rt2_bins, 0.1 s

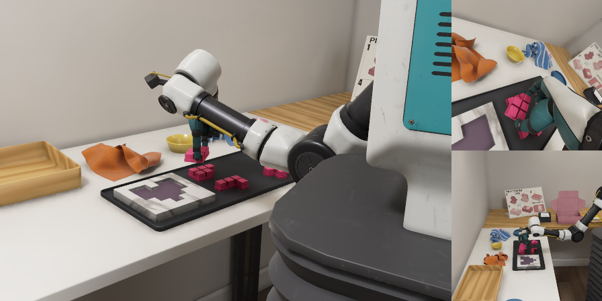R 536 -383 82, 0 0 -100, 31 -95 0, 38, tips 15 10 124, 15 83 125, 6 45 63, -10 42 57, -22 42 51. Base. Camera -33 563 468, 45 -83 -33, -88 -48 3

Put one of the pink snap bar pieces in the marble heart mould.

0 129 150 127 128 128 102 193 128 128 128 128 128 128 128 128 128 128 129 127 128 128 128 128 128 128
